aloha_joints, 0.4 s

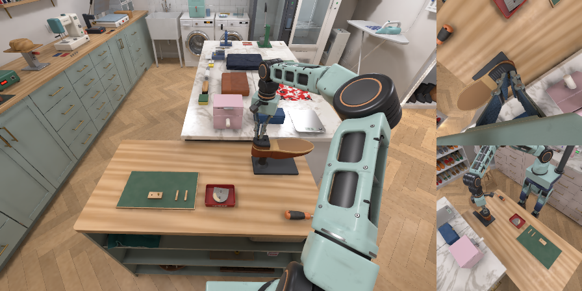R joints 31 60 56 68 -48 75 -133, 648 -34 219, 0 0 -100, 42 91 0, 8. Torso joints 446. Base. Camera 2 136 766, 72 1 -69, 2 -100 0
[0.536, 1.041, 0.982, 1.187, -0.841, 1.314, -2.321, 0.06, 0.446, 0.000, 0.000, 0.000]

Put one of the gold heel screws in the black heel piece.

[0.538, 1.042, 0.980, 1.199, -0.843, 1.303, -2.315, 0.00, 0.445, 0.000, 0.000, 0.000]
